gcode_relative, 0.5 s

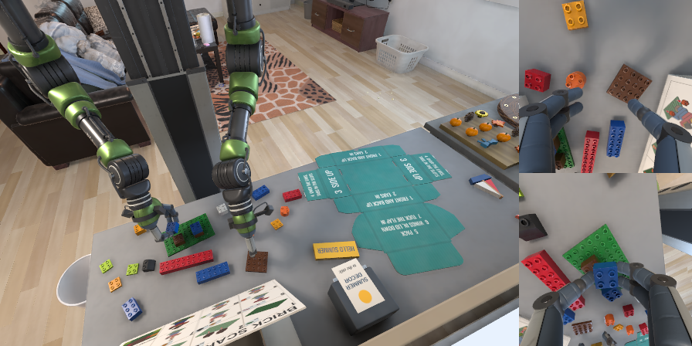R 272 -111 69, -9 23 -97, -95 28 16, 26, tips 0 -21 144, 12 22 146, -12 22 146. L 394 109 62, 0 -1 -100, 100 3 0, 63, tips 0 41 146, 12 -40 146, -12 -40 146. Base. Camera 757 78 735, -67 16 -73, 29 95 -6

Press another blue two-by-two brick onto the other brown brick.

T1 G91 G1 X17.4 Y6.2 Z-11.6 A-10.0 B-5.0 C21.0 S11.1
T2 G91 G1 X0.0 Y0.0 Z0.0 A0.0 B0.0 C0.0 S63.8
